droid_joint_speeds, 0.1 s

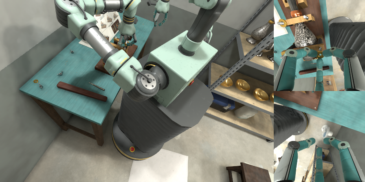R joints 133 65 -117 119 -106 113 -89, 382 -343 1030, 0 0 -100, 21 -98 0, 27, tips 0 -22 147, 18 11 147, -18 10 147. L joints 108 11 -91 113 -105 104 -69, 367 -20 995, 1 1 -100, -73 -68 -1, 17, tips 0 18 133, 14 -7 132, -15 -8 133. Torso joints 307. Base. Camera -83 478 1522, 27 -50 -83, -71 -68 18

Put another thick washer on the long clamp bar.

[0.00, 0.01, 0.00, 0.00, 0.00, 0.00, -0.01, 0.81, 0.000, 0.000, 0.000, 0.000, 0.000, 0.000, 0.000, 0.000, 0.000, 0.00, -0.01, 0.00, 0.00, 0.00, 0.00, 0.01, 0.98, 0.000, 0.000, 0.000, 0.000, 0.000, 0.000, 0.000, 0.000, 0.000, 0.000, 0.000, 0.000, 0.00]
